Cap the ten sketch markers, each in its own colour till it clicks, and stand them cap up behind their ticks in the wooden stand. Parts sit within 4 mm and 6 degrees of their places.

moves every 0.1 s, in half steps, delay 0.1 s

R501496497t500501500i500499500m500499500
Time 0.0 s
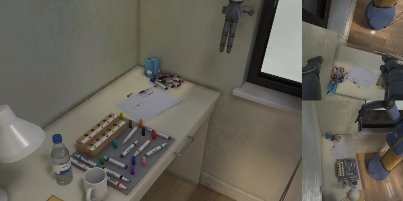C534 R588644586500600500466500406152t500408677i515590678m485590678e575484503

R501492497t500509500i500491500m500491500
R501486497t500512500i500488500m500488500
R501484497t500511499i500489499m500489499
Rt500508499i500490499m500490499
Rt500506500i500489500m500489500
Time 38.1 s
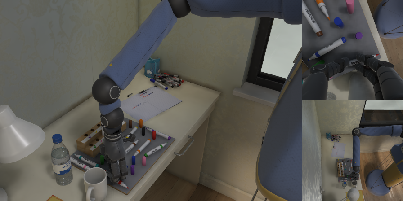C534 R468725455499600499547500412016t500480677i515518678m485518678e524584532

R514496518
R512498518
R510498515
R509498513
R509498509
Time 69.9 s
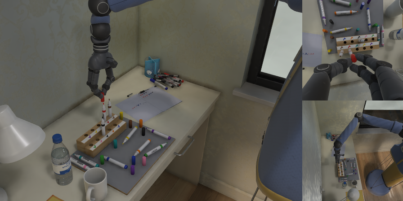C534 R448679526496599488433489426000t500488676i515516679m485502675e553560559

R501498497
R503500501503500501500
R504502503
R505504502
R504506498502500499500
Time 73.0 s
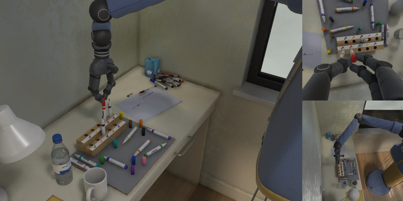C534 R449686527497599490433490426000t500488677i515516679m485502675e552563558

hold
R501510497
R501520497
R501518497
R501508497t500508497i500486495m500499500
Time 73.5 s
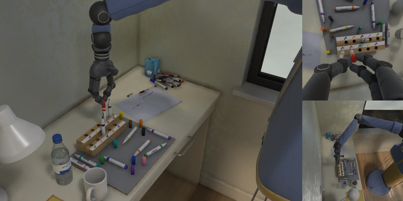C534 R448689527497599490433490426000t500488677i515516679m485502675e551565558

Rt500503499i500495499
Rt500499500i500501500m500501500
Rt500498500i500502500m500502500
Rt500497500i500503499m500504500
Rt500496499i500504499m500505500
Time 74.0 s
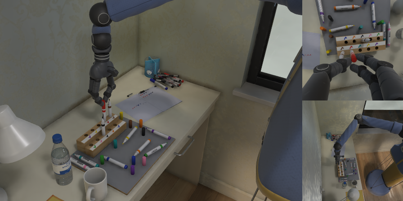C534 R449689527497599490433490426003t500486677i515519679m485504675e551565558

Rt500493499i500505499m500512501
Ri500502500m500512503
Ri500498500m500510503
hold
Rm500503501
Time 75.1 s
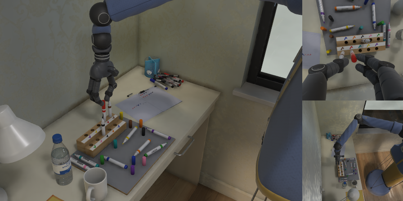C534 R449688527496599490436490424016t500479676i515518678m485518678e552564558

R518468488501472502500t500505499i500496499m500496499
R528460485502456504500t500501501i500500501m500500501e512466510
R537454485503444505500t500502499i500498499m500498499e519458515
R548460483505434504500t500498501i500501501m500501501e524460515
R554470482505428504500t500499501e529468516
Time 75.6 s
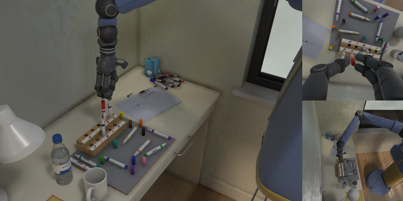C534 R458679523497600491476491403011t500482675i515516677m485516677e558554562

R556482486503428505500e530470514
R557494488502428504500e531478515
R558504489504428503500e531488515
R561518490504428503500e530498514
R560522493504428503500e530498514
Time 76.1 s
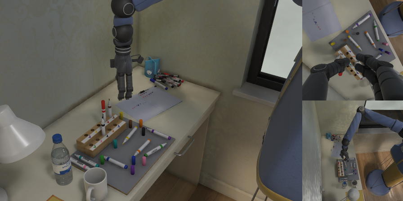C534 R472678521497600493538495408013t500481677i515517678m485517678e565549565

R558528494502430504500e526496511
R556536495502432504500
R555540498504432503500
R554544496503432501500
R551546498503432501500
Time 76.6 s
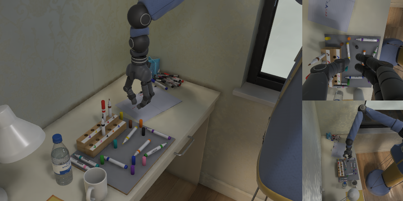C534 R489690521498600495590499457013t500481677i515517678m485517678e573549569

R549548499502432504500e528538510
R547550500502432504500e529544512
R546550501503432501500
R540548499503430501500
R534550500504428503500e523548506
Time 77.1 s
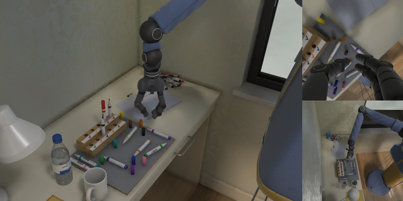C534 R501703521499600497599501515013t500481677i515517678m485517678e578555570

R531548499503426501500e527550508
R528544501503424501500e521544505
R518538500503424501500e510534502
R512526498503438501500e499516498
R505514497503456501500e492500498
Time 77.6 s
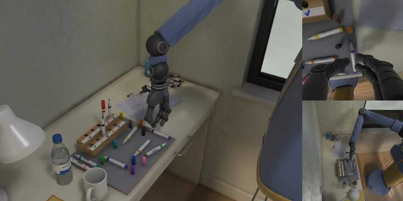C534 R508716522500600499565501576013t500481677i515517678m485517678e582566571

R501504497500478500500e495500498
hold
hold
hold
R501516497
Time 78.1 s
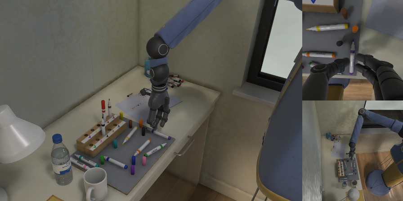C534 R508717522500600499554501584013t500481677i515517678m485517678e580566571

R501532497499500503500
R501534497
R502528499
R504522498
R501514497
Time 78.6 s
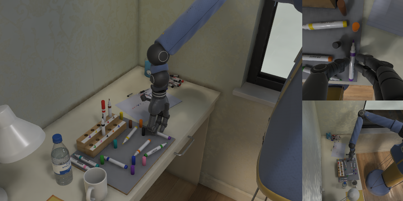C534 R508726522499600499554501584013t500481677i515517678m485517678e580570570

R499504498
Rt500504500i500495500m500495500
Rt500505500
Rt500506500i500494500m500494500
R500504496t500502499i500498499m500498499
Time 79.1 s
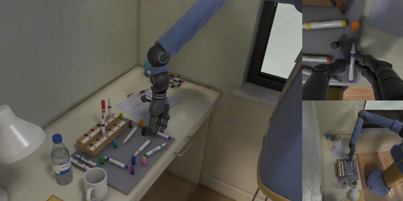C534 R508726522499600499554501584010t500483678i515516679m485515679e580571570

Rt500505497i500496498m500496498
Rt500506497i500495498m500495498
R501502497
R500496496
R500488496
R501478497
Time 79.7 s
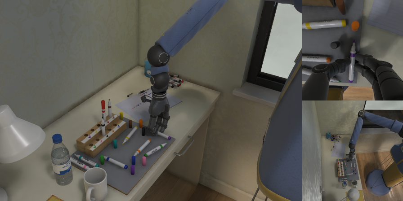C534 R508726522499600499554501584009t500484677i515515678m485515678e580571570

R501470497
R501472497
R501476497
R501484497
hold
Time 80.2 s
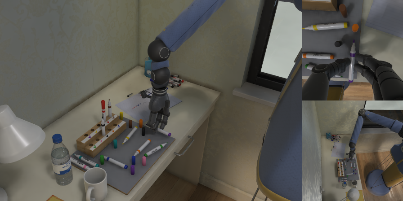C534 R508720522498600499554502584009t500484677i515515678m485515679e582568571

hold
R501494497496516505500
R501490497492536511500e550506514
R499484498486556516500e584512521
R494480497478572523500e606522520
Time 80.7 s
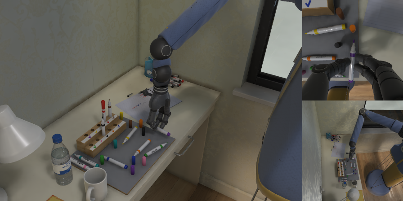C534 R508719522495600497564506576009t500484677i515515678m485515679e587568572

R491478496474578523500e611524518
R486474494470578520500e601522512
R479474491466576518500e588518508
R476474488464576517500
R471470488460574514500
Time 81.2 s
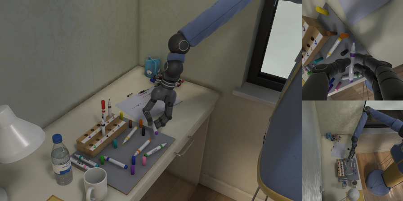C534 R504713521470594484594532512009t500484677i515515678m485515679e612573576

R469470489457570514500
R466470487456568512500
R463470486453566509500e539518497
R460470485450564508500
R458470486449560507500
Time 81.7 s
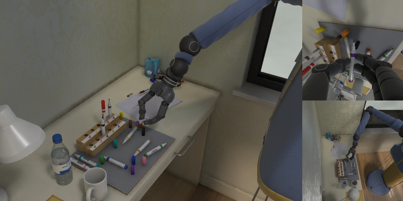C534 R494705518448582476574529439009t500484677i515515678m485515679e626579576

R458472484446558506500
R455472483446556504500
R455472483443554503500
R454472482442552502500e503528494
R453472480440550503500e496528493
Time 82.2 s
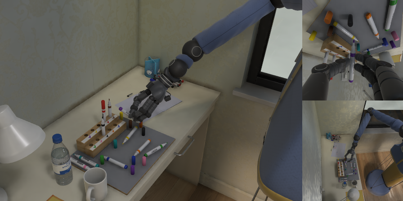C534 R481698514431567472529489405009t500484677i515515678m485515679e630586574

R451474481439548501500
R452476483436546500500
R452478483436544500500
R451480481435540501500
R450482479432538500500
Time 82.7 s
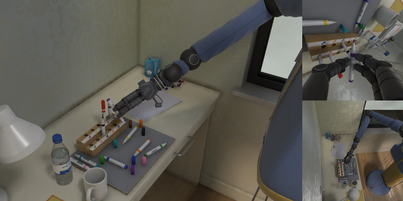C534 R466690509418548471485431429009t500484677i515515678m485515679e627598571

R452484482431538498500e483548484
R454486482431536498500e482548483
R456490481428534497500e483556477
R456492481427532498500e484562474
R458496481424530498500e482564471
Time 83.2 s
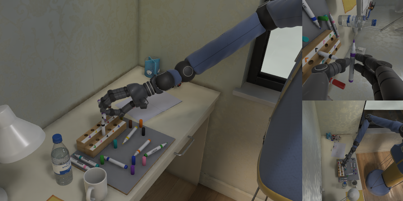C534 R454687505410533472469406489009t500484677i515515678m485515679e622608567

R459500483422526499500e485566467
R464506483420524499500e486570462
R467512486419524498500e489574458
R472516486419522498500e492576455
R476522485418518499500e493578449
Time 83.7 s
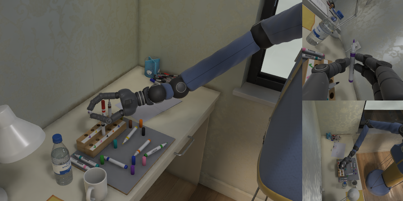C534 R442688502404515477473433569009t500484677i515515678m485515679e618630556

R481530490419516500500e498578445
R486532491421514501500e501576443
R494530492436510500500e503562451
R500522496457506500500e504542464
R501510497479504502500e501522481
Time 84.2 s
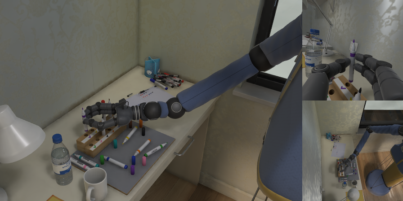C534 R438695500402502482482490598009t500484677i515515678m485515679e618645545

Re498510492
hold
hold
R501502497
R499506498499500498500
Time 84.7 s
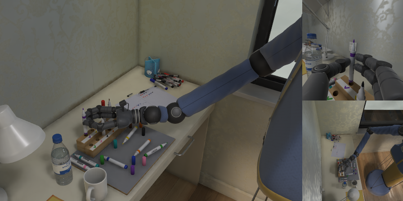C534 R438697500401499484484499599009t500484677i515515678m485515679e618648542

R499506498
R501506497
R501508497
R501506497t500505499i500495498m500495498
R501506497
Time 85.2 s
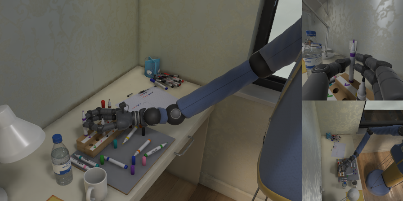C534 R438700500401500484484500599009t500484677i515515678m485515679e618649541

R501506497
R501502497
hold
hold
R502508499
R502520499
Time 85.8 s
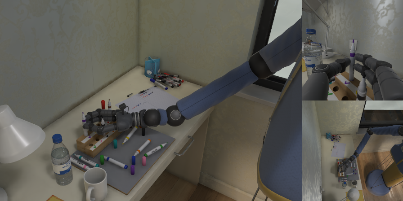C534 R438701500401500484484500599009t500483677i515514678m485515678e617650541

R501524497
R501520497
R501514497
R501508497t500504498i500497499m500496499
Rt500501500i500499500m500499500
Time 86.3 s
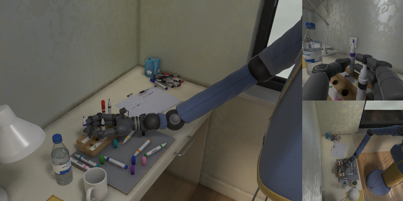C534 R438707500401500484484500599008t500483677i515514678m485514678e617653538

Rt500499500i500501500m500501500
Rt500498500i500502500m500502500
Rt500496500i500504500m500503500
Rt500497500i500503500
hold
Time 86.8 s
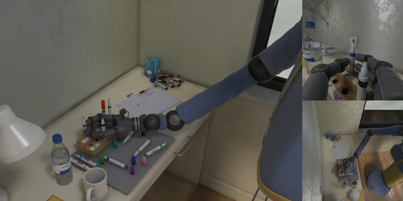C534 R438707500401500484484500599013t500481677i515516678m485517679e617653538

hold
Rt500501499m500500499
hold
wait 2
R504490498506500499500m500501500
R506480499510498497500e501478522
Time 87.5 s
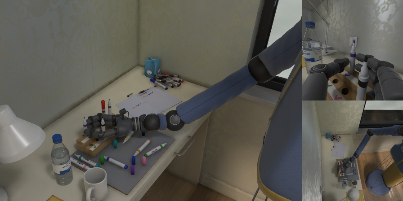C534 R438707500401500484484500599015t500480677i515518678m485518678e617653538

R512466501518496495500e506460537
R517454502528496492500e514446547
R527446504537492489500e520428559
R533440507547488486500e522414567
R541444512554486482500e525402568
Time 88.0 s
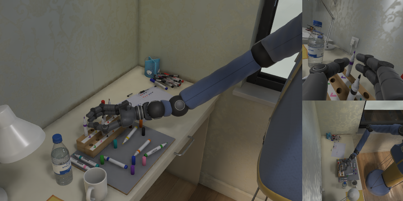C534 R444696502403514481477472593016t500480677i515518678m485519678e621636552

R544450515559482480500e523396565
R548462518563476478500e518396559
R549476519566472476500e514400552
R548488522566470474500e505410543
R548500522564468471500e496420534
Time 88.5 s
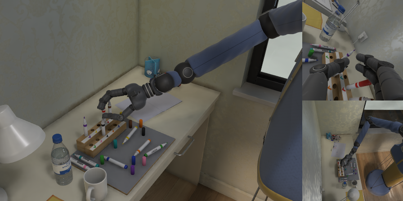C534 R455688507412542480455435561016t500480677i515518678m485519678e626615564

R546512523563464469500e483432527
R544516522560460468500e470442520
R540524520556460465500e455450517
R537528519555458464500e439458512
R532532517553456463500e421466506
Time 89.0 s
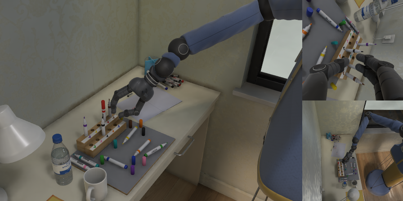C534 R469696514437576487424436493016t500480677i515518678m485519678e618596572

R528534514551454459500e402470500
R525536514547452457500e385472493
R522536511545452453500
R518536508543452450500
R514534506540450447500
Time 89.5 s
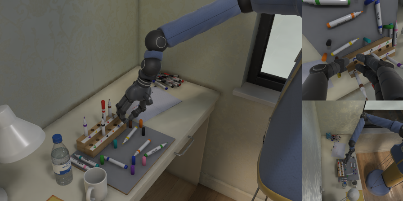C534 R476706518468595502422475442016t500480677i515518678m485519678e596590571

R509530504536452444500e341502444
R504524500532456445500e338506430
R502518495526462452500e350486431
R497512495520472462500e366462436
R498504496512484476500e407466452
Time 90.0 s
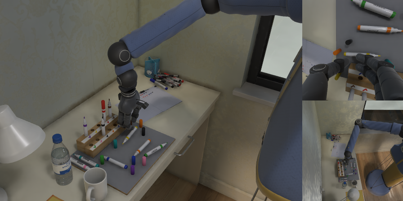C534 R479714520506597524454524415016t500480677i515518678m485519678e558588557

R499496498505494488500
hold
hold
hold
hold
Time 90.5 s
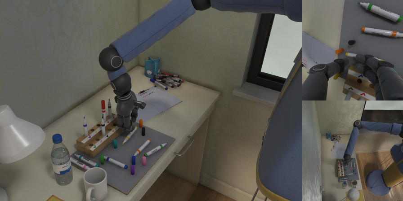C534 R479715520512595528460530414016t500480677i515518678m485519678e546583552

R500498496
R500500496
hold
hold
R501512497e490494494
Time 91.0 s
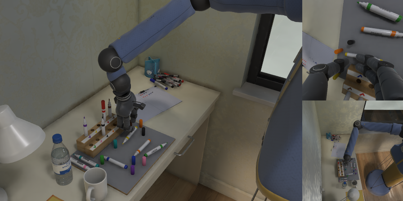C534 R479715519512595528460530414016t500480677i515518678m485519678e546583551

R503528496503502501500e477486487
R503530496e474486485
R501528497e480488488
R502520499e490492494
R502512499
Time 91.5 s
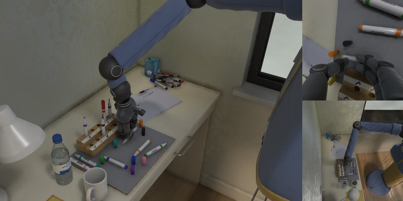C534 R479723519512595529459531414016t500480677i515518678m485519678e540580548

R504504495
R506500494
R510498493
R513498491
R516498492
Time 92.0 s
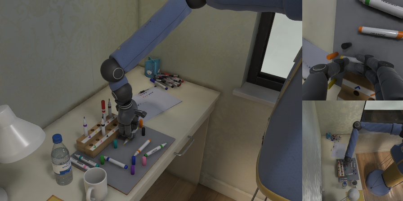C534 R481724519512595529459531414016t500480677i515518678m485519678e540580548

R516496492
R516496492
R516498492
R512498493
R509498495
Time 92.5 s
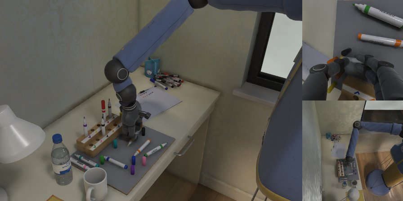C534 R485724517512595529459531414016t500480677i515518678m485518678e542581549

R504496495
R503492496m500501501
R501478497
R501464497e496464505
R501472497e491468500
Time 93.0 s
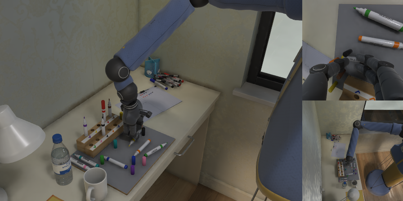C534 R486721516512595529459531414016t500480677i515518678m485519678e543580550

hold
hold
hold
hold
hold
R502496499
